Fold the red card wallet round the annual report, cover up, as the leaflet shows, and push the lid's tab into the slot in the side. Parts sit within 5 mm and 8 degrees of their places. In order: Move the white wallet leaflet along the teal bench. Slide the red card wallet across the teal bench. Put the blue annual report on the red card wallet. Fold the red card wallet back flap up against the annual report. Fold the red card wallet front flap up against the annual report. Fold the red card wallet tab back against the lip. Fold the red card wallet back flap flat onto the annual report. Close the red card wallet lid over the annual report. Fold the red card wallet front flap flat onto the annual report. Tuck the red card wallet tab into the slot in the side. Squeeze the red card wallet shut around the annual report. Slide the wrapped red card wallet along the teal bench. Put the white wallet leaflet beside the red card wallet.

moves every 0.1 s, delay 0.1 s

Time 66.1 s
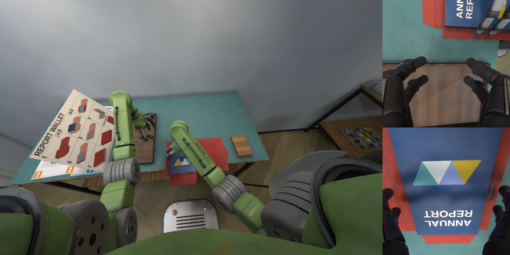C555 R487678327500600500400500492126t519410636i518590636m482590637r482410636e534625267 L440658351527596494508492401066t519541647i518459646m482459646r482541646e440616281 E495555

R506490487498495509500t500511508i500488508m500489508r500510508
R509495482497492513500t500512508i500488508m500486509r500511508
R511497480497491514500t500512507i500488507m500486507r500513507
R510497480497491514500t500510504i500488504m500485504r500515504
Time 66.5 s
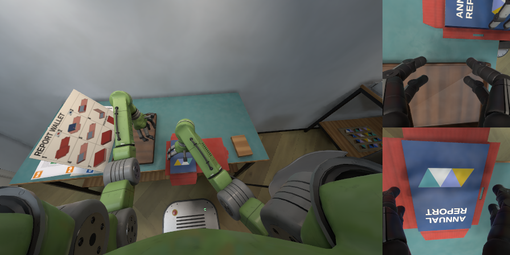C555 R488673323489599498402489485126t519419643i518581643m482581643r482418642e539625262 L440658351527596494508492401066t519541647i518459646m482459646r482541646e440616281 E495555

R509497481496492514500t500507502i500488502m500487501r500514502
R509498481496492514500t500505501i500490501m500489501r500510501 L510502502498500502500e504496505
R509498481497492514500t500504500i500489500m500489500r500511500e506501490 L526507507496501504500e512491509
R508498485497493510500t500505500i500488500m500488500r500512500e507505487 L538511511496501506500e518492513
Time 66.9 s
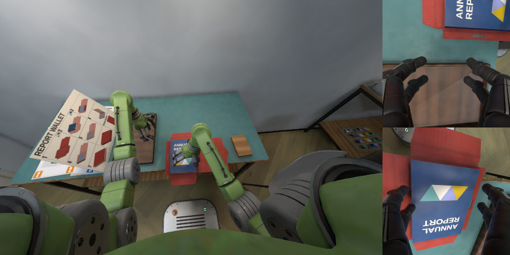C555 R492672315468594490409467474121t519430647i518566647m482564647r482435647e546626253 L442659352526596493508490401066t519541647i518459646m482459646r482541646e441615283 E495555

R505499492499497505500t500509500i500489500m500489500r500512500e503502494 L542512512496501507500
Rt500510500i500488500m500489500r500512500 L543512512496501507500
Rt500510500i500488500m500488500r500512500 L542511512496501506500
R499503499t500509500i500488500m500489500r500512500 L541512511495501506500
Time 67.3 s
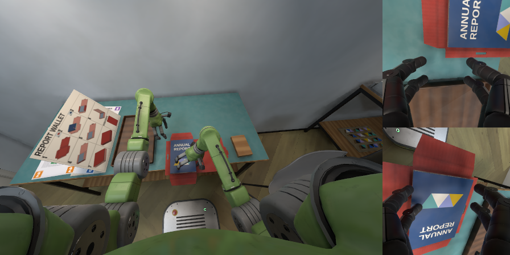C555 R493671311460591487415458470098t519439647i518553647m482551647r482448647e548627249 L458664357516598485508484402066t519541647i518459646m482459646r482541646e449612289 E495555

R500507499t500509500i500488500m500488500r500512500 L542512511496501506500
R500510499t500509500i500488500m500488500r500512500 L542512511496501506500
R500511499t500510500i500488500m500488500r500512500 L541512511496502506500
R500511499t500510500i500488500m500488500r500512500 L532508509497501505500
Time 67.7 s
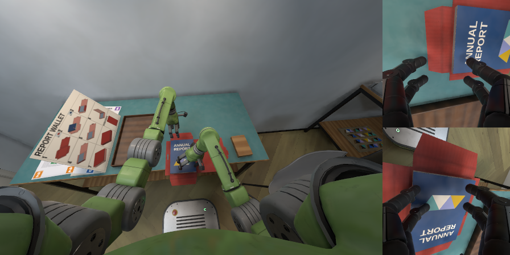C555 R493674311460591486414458470071t519451647i518538647m482537647r482463647e548628249 L476670362506597477508476403066t519541647i518459646m482459646r482541646e460608300 E495555

R499514498t500510500i500489500m500495500r500505500 L515503504
R498515497t500512501i500495500m500494500r500505500
Rt500511501i500496500r500504500
R496509496499500502500t500499501i500495499m500495499r500505499
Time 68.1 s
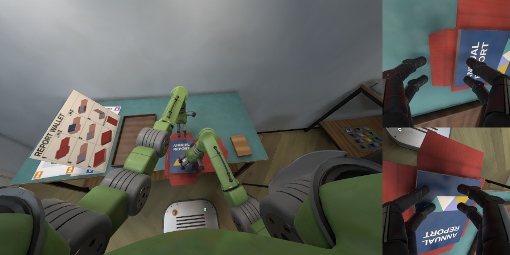C555 R493677312462592487414460469041t519469645i518526647m482527647r482472647e547629250 L484672364501596474508474404066t519541647i518459646m482459646r482541646e465604306 E495555

Rt500505500i500482495m500483495r500517496
R499506497t500512496i500473489m500473489r500526490
Rt500513497i500476490m500475490r500524490
Rt500494504i500514504m500513504r500487504 L500501499
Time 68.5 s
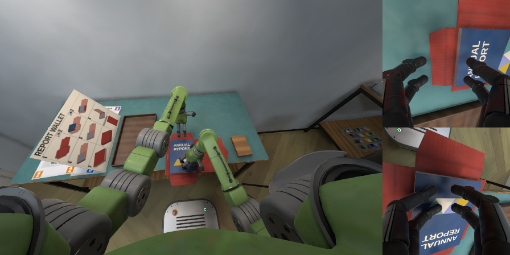C555 R493678311461591486414459470013t519482643i518510642m482511642r482489643e548629249 L484672364502597474508474404066t519541647i518459646m482459646r482541646e465604306 E495555

L500512497
Rt500488505 L499522495
Rt500488504r500491502 L499521495
Rt500487504r500491502 L500512497
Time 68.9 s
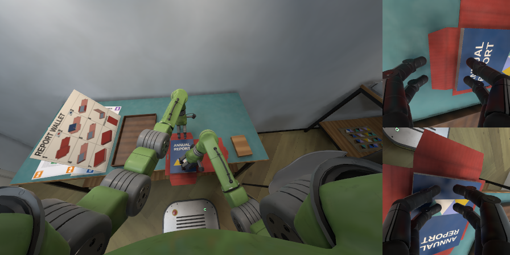C555 R493678311460591486415458470022t519484644i518521646m482521646r482483645e548630249 L485678364502596474508474404066t519541647i518459646m482459646r482541646e465606306 E495555

Rt500486504r500491502 L501505495
Rt499485504r500490502 L500501491e499511490
Rt499484504r500490502 L500501489
Rt499483504r500490503 L501501490
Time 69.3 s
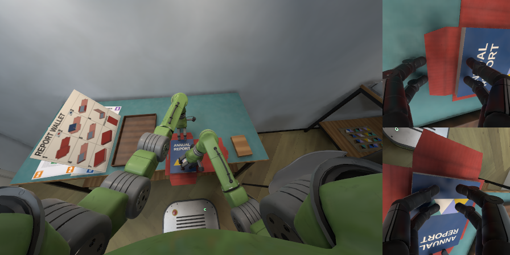C555 R493678311460591486415458470026t519482645i518524646m482523646r482480645e548630249 L485681362502597474508474404066t519541647i518459646m482459646r482541646e465610303 E495555

Rt500482504r500490503 L501501493
Rt500482504r500490503 Li500503500m500503500
Rt500481503 L501500496m500505500
Rr500489502 L501498496i500506500m500506500
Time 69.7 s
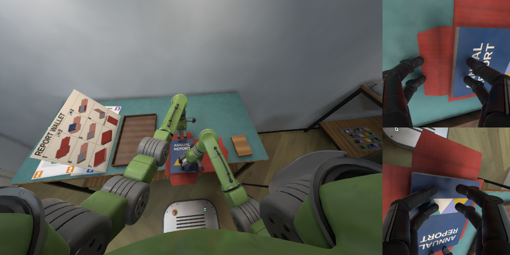C555 R493677311460591486415458470029t518480646i518524646m482524646r482478646e548629249 L485680360502597475508475403070t519541647i518455646m482455646r482541646e465611301 E495555

Rt499481503 L501497497m500507500
Rt499481503 L500496497i500509500m500509500
Rt499481503r500489502 L500494496m500510500
Rt500481504r500489503 L501494496i500510500m500510500
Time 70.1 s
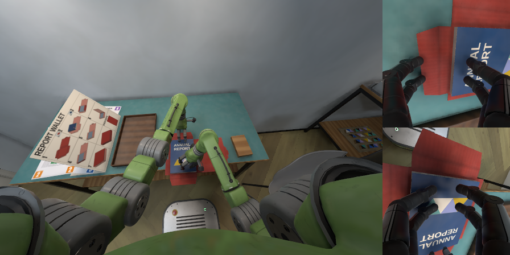C555 R493677311460591486415458470031t518478645i518524646m482524646r482477646e548629249 L485679359502597475508475404071t519541647i518454646m482454646r482541646e465611300 E495555

Rt500481504 L501494495i500511500m500511500
L501493494i500511500m500512500
L501494494i500512500
L501495493i500512500m500512500
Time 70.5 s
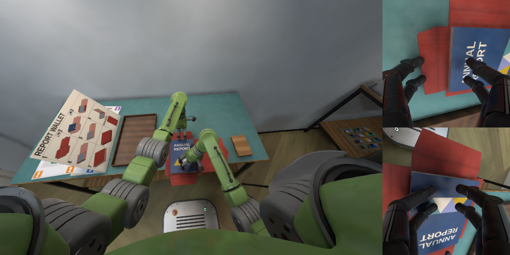C555 R493677311460591486414458470032t518477646i518524646m482524646r482476647e548629249 L485675359502597476508475403069t519541647i518456647m482456647r482541646e465610299 E495555

Rt500483503 L501495492i500512499m500512499
L501496492i500513499m500513499
L501499493
L501502496m500512499
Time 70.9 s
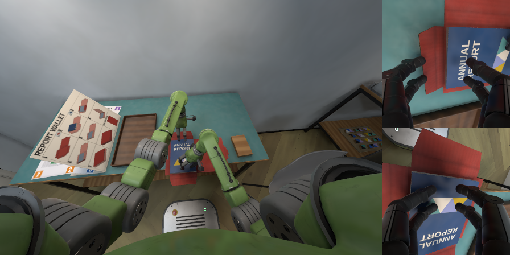C555 R493677311460591486414458470032t518476646i518524646m482524646r482476647e548629249 L485672357502597476508476403067t519541647i518458647m482458647r482541646e465609298 E495555

Rt500484503 L500505507
Rr500491502 L499506516
L500503513
Rt500485503 L500499506i500495500m500495500
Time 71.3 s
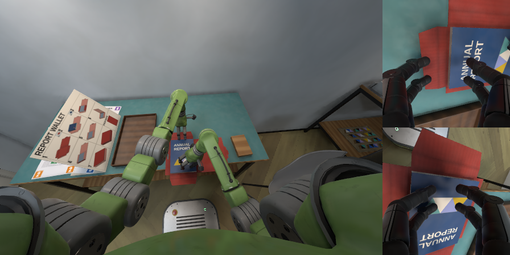C555 R493677311460591487414458470032t518476646i518524646m482524646r482476647e548629250 L485673361502597474508474404058t519541647i518467646m482467646r482541646e465607302 E495555

Li500491501m500491501
Lm500491501
L500501500i500495500
L500507501
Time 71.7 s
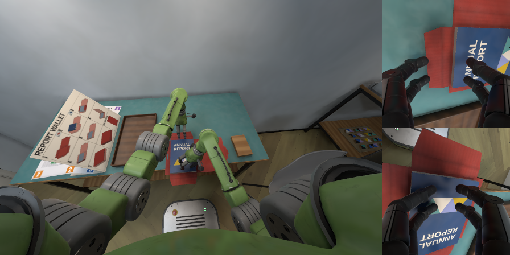C555 R493677311460591486415458470032t518477646i518524646m482524646r482476647e548629250 L485673362502597474508474404064t519541647i518461647m482461647r482541646e465606304 E495555

Rt500486503 L500514501
L500516502
L500516501
L501509497
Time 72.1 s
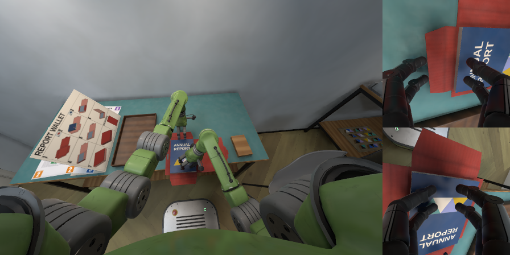C555 R493677311460591486415458470032t518477646i518524646m482524646r482476647e548629250 L484678363502596474508474404066t519541647i518459647m482460647r482541646e465607305 E495555

L501503493
Rt500487503 L501501490
Rt500487503 L501501490
Rt500487504 L501499491
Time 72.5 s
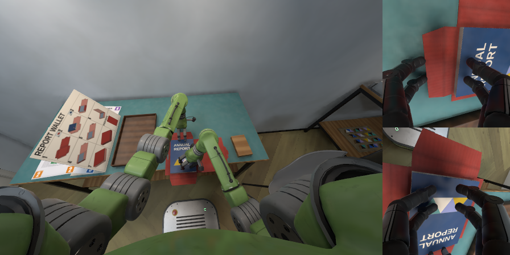C555 R493677311460591486415458470031t518477646i518524646m482524646r482476647e548629250 L485680361502597474508474404068t519541647i518458646m482457647r482541646e465610303 E495555

L501497492i500506500m500506500
L501496493i500509501m500509500
L500495493i500511501m500511500e499502496
L501494488i500513500m500513499e499505492
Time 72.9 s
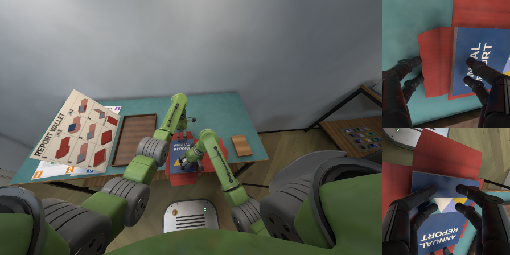C555 R493677311460591486414458470030t519478646i518524646m482524646r482476647e548629249 L485679359502597475508475403074t519541647i518451646m482451647r482541646e465611300 E495555

Rr500490502 L501494482t500497500i500503500m500503500r500497500
L501493482t500492500i500501500m500501500r500492500
Rt499486503r500489502 L501493484t500498500i500506501m500506501r500496500
L501488488t500495499i500512500m500512500r500491499
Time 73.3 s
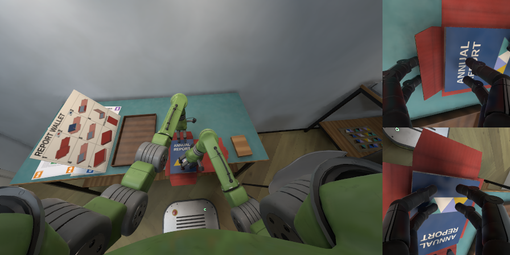C555 R493677311460591486414458470030t519478646i518524646m482524646r482476647e548629249 L485675354502597475508475403072t519538647i518450646m482450646r482538646e464613295 E495555

L501491485t500493498i500516499m500517499r500489498
L502495483t500491499i500516499m500517499r500488498
Rt500486502 L502500482t500490499i500515498m500516498r500488498
L501504483t500490499i500515498m500516498r500488498
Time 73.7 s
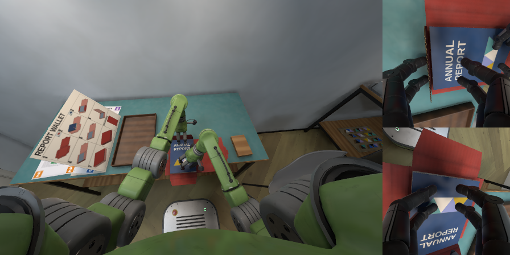C555 R493677311460591486415458470031t518478646i518524646m482524646r482476647e548629250 L486672348502597475508475404052t519530645i518462646m482463646r482527645e463612290 E495555

L501507484i500509499m500510499r500493499
L501512486t500506502i500504501m500503501r500510503
Rr500490503 L501516489t500509502
L500512494m500499502
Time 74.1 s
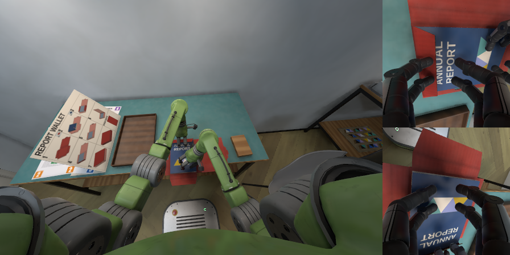C555 R493677311460591487414458470031t518477646i518524646m482524646r482476646e548629250 L486674343502597475508475403036t519522645i518471646m482472645r482519644e463615284 E495555

Li500501501
Rr500491503 Lm500499500
Rt499487503 Lm500499500
Li500499500
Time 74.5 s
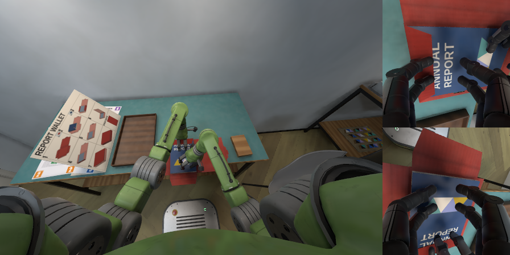C555 R493677312460591487414458470031t518477646i518524646m482524646r482476647e548629250 L486677341502597474508474404043t519530646i518471647m482471647r482530647e463616284 E495555

hold
Lm500498500
Li500498500
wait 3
L500494504
L499486509
L499482515
R502505498t500484502i500503500m500504500r500487502 L497483518i500498501
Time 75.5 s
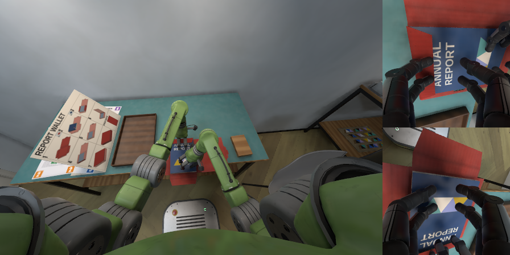C555 R493677312460591487414458470031t518477646i518524646m482524646r482476647e548629250 L486674343502597474508474404043t519530646i518471646m482470646r482530647e463614285 E495555

R504492500t500478501i500509500m500509500r500480501 L494482518m500501500
R508480503500498500500t500471500i500514500m500514500r500473499 L490480515500499500500t500503500i500496500m500498500r500503500
R513480510505493502500t500474498i500517500m500517500r500478498 L487482508499494498500t500509500i500492500m500492500r500509500
R518487518509489503500t500490499i500518500m500518500r500488498 L485486500498488497500t500514500i500488499m500486500r500514500
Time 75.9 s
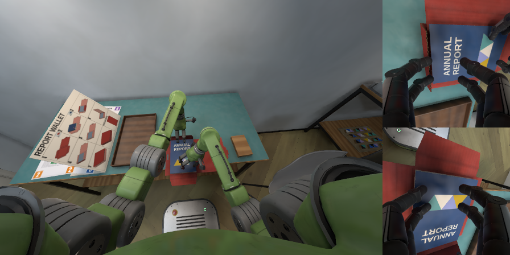C555 R495673311461591486415458469059t518456647i518531646m482531647r482459648e548628249 L484666350502596474509474404047t519530646i518468647m482469647r482530647e463607291 E495555

R519494523511486503500t500501500i500513500m500514500r500497499 L484489496497484496500t500517500i500484500m500483500r500517500
R520497526511485503500i500508500m500508500r500501500 L484490496496483496500t500517500i500483500m500482500r500518500
R521498526511486503500 L484492496496484496500
R522498526512486503500t500502500 L485492496496484496500
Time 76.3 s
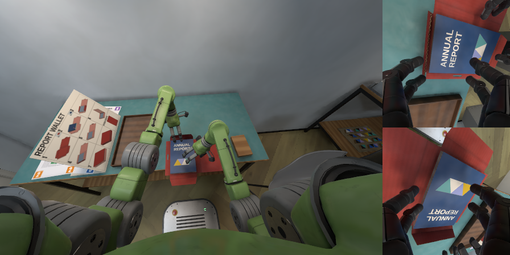C555 R503669322458590491425460447085t518448646i518549647m482549647r482449646e547628254 L477661350513595471527469409082t519549647i518452647m482452647r482548647e457603291 E495555

R522497526512485503500 L485492496496484496500
R520497524511487503500 L484491496496484495500
R512499514507492502500 L484491495496484495500e486497494
L485492495497485496500e488500494
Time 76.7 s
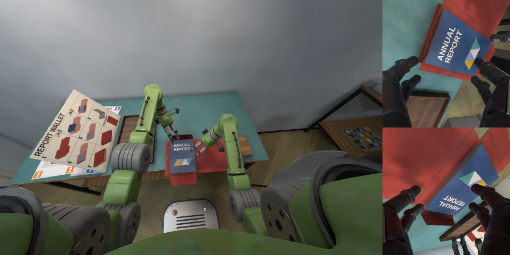C555 R512668333454589497441467426084t518450646i518550647m482550647r482449646e547630260 L471657348527592471546461420094t519555647i518445647m482445647r482555647e451599289 E495555

R500499499 L491495496498490498500e493501497
L497498498
hold
hold
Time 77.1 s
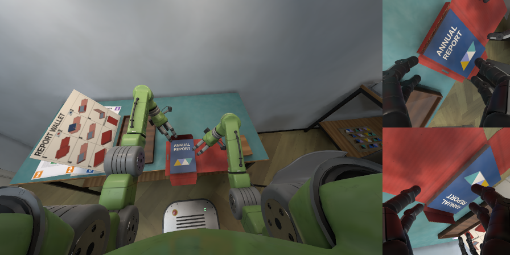C555 R513668335454589498443468424084t518450646i518550647m482550647r482449646e547630261 L467655347535590473556457429094t519555647i518445647m482445647r482555647e448599287 E495555

hold
hold
hold
R499500499 L499500498
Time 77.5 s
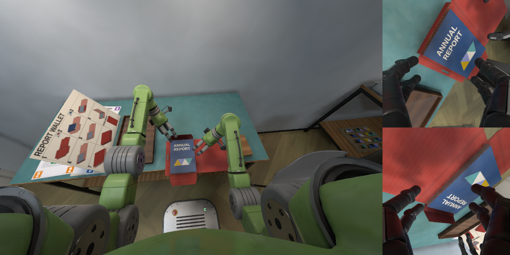C555 R513668334454589498443468424084t518450646i518550647m482550647r482449646e547630261 L467655347534590473556457429094t519555647i518445647m482445647r482555647e448599287 E495555

hold
hold
hold
R500497499 L500497499
R500490499e500493501 L500490499e500491501
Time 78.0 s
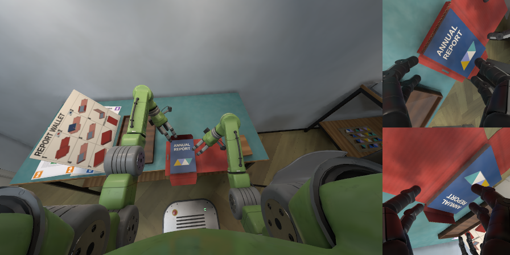C555 R513668335454589498443468424084t518450646i518550647m482550647r482449646e547630261 L467655347534590473556457429094t519555647i518445647m482445647r482555647e448599287 E495555

R500482499e500485501 L500482499e500483501
R500477499e500480501 L500477499e500479501
R500478499e500480501 L500478498e500479501
R500483499e500482501 L500483499e500483501
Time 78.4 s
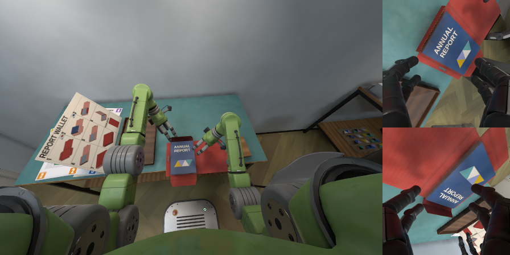C555 R513667335454589498443469424084t518450646i518550647m482550647r482449646e547631261 L467653347534590473556457429094t519555647i518445647m482445647r482555647e448599287 E495555

Re500489500 L500492499e500491502
hold
hold
hold
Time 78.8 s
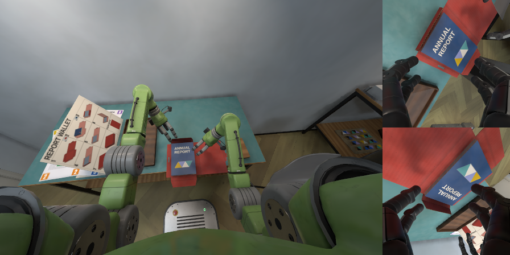C555 R513668335454589498443468424084t518450646i518550647m482550647r482449646e547630261 L467654347534590473556457429094t519555647i518445647m482445647r482555647e448599287 E495555

hold
hold
B493502500
B480507500
B466513499
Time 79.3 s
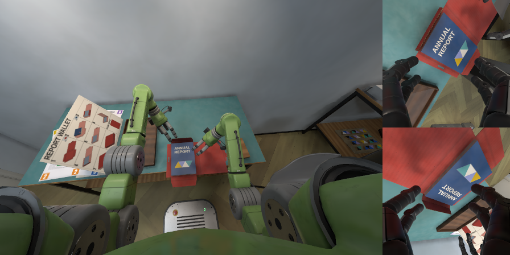C555 R513668334454589498443468424084t518450646i518550647m482550647r482449646e547630260 L467654347534590473556457429094t519555647i518445647m482445647r482555647e448599286 E495555

B456517499
B449519499
B446519499
B449518499
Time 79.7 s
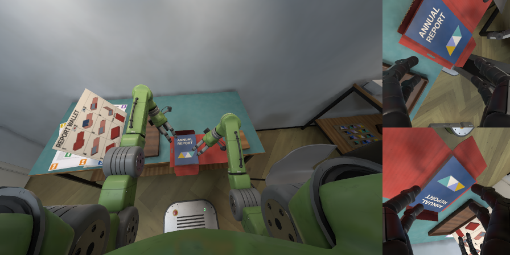C555 R513668333454589498443469424084t518450646i518550647m482550647r482449646e547630259 L467654346534590473556457429094t519555647i518445647m482445647r482555647e448599285 E495555

B458515499
B470511499
B485505499
L502502504
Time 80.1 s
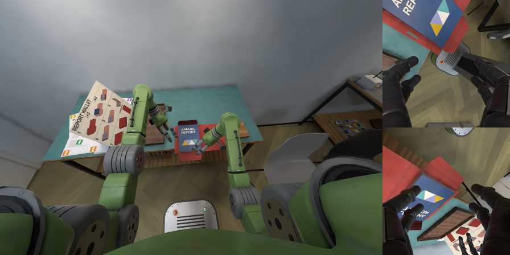C555 R513667336454589498443469424084t518450646i518550647m482550647r482449646e548630264 L467654348535590473556457429094t519555647i518445647m482445647r482555647e448599290 E495555

hold
hold
hold
hold
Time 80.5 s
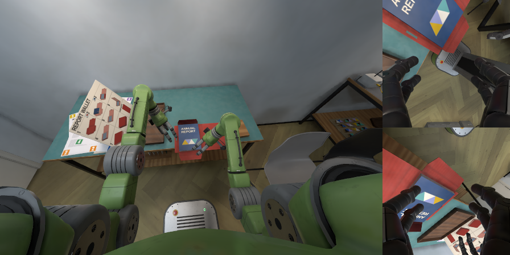C555 R513668334454589498443468424084t518450646i518550647m482550647r482449646e547630260 L467655347534590473556457429094t519555647i518445647m482445647r482555647e448599286 E495555

hold
hold
hold
hold
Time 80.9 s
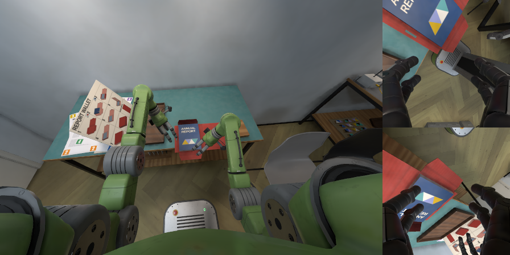C555 R513668335454589498443469424084t518450646i518550647m482550647r482449646e547630261 L467654347534590473556457429094t519555647i518445647m482445647r482555647e448599287 E495555

R499501502501499500500 L502501498500499500500
R494504511503494501500 L508507490499493498500
R489507521506488501500 L515514482497486496500
R486509527508485501500 L518517479496483495500
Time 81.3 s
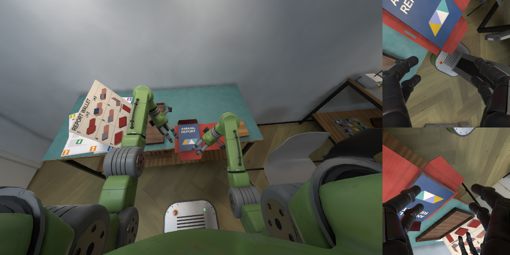C555 R512669337453588498446469422084t518450646i518550647m482550647r482449646e547630263 L469656345537589474558456432094t519555647i518445647m482445647r482555647e448600284 E495555

R486510528509484501500 L518518479496482495500
R486510528509485502500e497501515 L518518480496482495500e501522472
R486510528509485502500 L518518479496483495500
R486510529508485501500 L519518478496483495500
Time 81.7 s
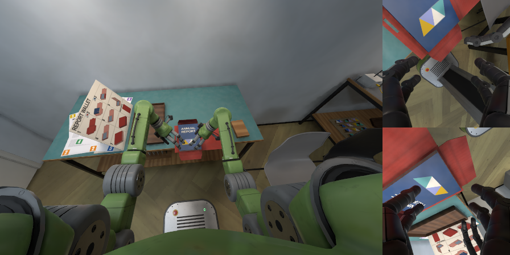C555 R506673349452588497466479408084t518450646i518550647m482550647r482449646e545630275 L477663337549585480571448452094t519555647i518445647m482445647r482555647e449608272 E495555

R486509529509485501500 L519517479496483495500
R486510528509485502500 L518518479496483495500
R486510528509485502500 L519518478496482495500
R486510528509485501500 L519518478496482495500
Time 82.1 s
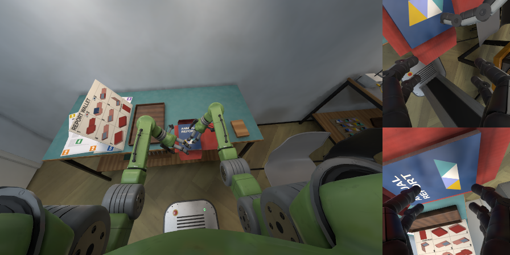C555 R500678362451587495489489401084t518450646i518550647m482550647r482449646e542628288 L485670329558581489577441475094t519555647i518445647m482445647r482555647e449613258 E495555

R487509526509486501500 L519518479497483495500
R492505516506492501500 L519518479497483495500
R498501505503498500500 L517517479497484495500
L511510486498490497500
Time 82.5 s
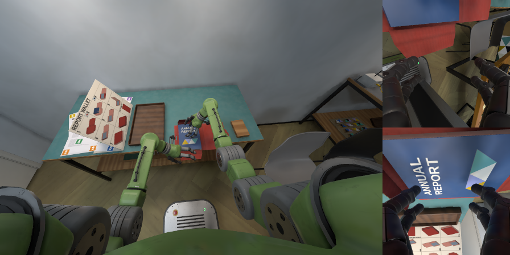C555 R494681372450586494509499400084t518450646i518550647m482550647r482449646e539624299 L494678320565576501576435499094t519555647i518445647m482445647r482555647e450617243 E495555

R500499498501500500500 L504503494
hold
hold
hold
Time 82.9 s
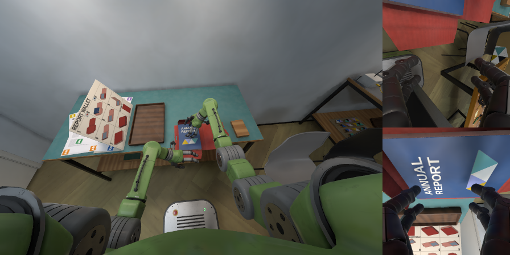C555 R494681373450587495509500400084t518450646i518550647m482550647r482449646e539624300 L497681317566575506574433507094t519555647i518445647m482445647r482555647e449617238 E495555

hold
R501503499e500499501 L501513499e500511502
R501508499e500498501 L501524501e500517506
R501511499 L500522507
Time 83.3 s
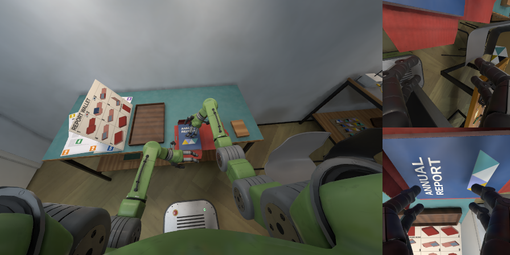C555 R494682373450587496509500400084t518450646i518550647m482550647r482449646e539624299 L497683317566574506574433506094t519555647i518445647m482445647r482555647e449619238 E495555

R500510500 L499513513
R500510500 L499502513
R501509500 L499492510
R501508498 L499485508
